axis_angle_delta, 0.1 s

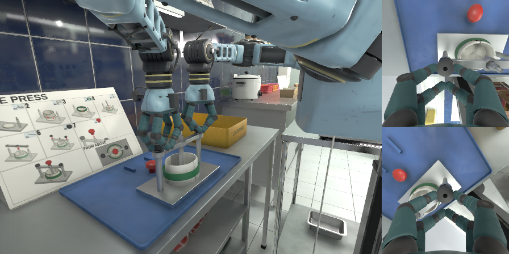R 384 18 149, 0 0 -100, -72 -70 0, 24, tips 19 -20 130, 19 20 130, -19 5 126, -19 -5 126. L 393 189 149, 0 -1 -100, -7 -100 1, 25, tips 18 20 131, 19 -21 131, -19 -6 127, -19 6 127. Base. Camera 102 542 310, 50 -83 -25, -86 -51 -2

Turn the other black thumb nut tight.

right position: 1.2 0.5 0.0; rotation: 0.00 0.00 -1.00 39.5; gripper: 1.0; thumb: 0.0 2.4 -1.0; index: 0.0 -3.6 -1.9; middle: 0.0 -1.9 -1.2; ring: 0.0 1.9 -1.2
left position: 0.4 1.2 -0.1; rotation: 0.00 0.00 -1.00 39.5; gripper: 1.0; thumb: 0.0 -1.4 -0.5; index: -0.1 2.0 -0.7; middle: 0.0 0.5 -0.3; ring: 0.0 -0.5 -0.2
base: 0.0 0.0 0.0
